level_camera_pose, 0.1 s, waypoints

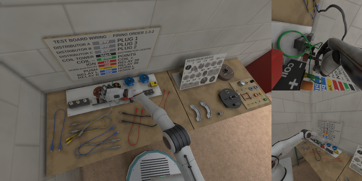R -161 880 439, -66 31 68, -75 -14 -65, 0, tips 22 53 154, 26 80 156, 9 64 89, -14 61 80, -31 59 73. Base. Camera 989, 10 89 44, 99 -11 0
R460720360434531568425486435000t500500500i500500500m500500500r500500500l500500500 B500500500

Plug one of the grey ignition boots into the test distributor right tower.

R460723360434532569425487435000t505520490i504480489l501499500
